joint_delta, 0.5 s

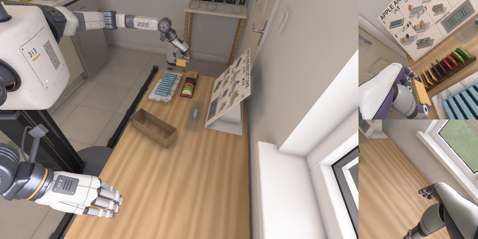R joints 16 135 -43 134 87 -14 35, 369 -432 250, 0 0 -100, 100 0 0, 96, tips 15 -12 123, 21 106 124, 4 106 125, -13 107 122, -28 104 102. L joints 55 63 -56 77 79 -52 -9, 632 442 128, 1 1 -100, -96 29 0, 38, tips 15 -10 124, 15 -83 125, 7 -43 66, -10 -41 58, -22 -41 53. Torso joints 663. Base. Camera 562 -599 732, 5 67 -74, 100 -4 3

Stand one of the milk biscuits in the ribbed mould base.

R499499501500492499508500 L421589468624509590546485t500486499i501513499m500499498r500499498l500499498 T501 B500500500
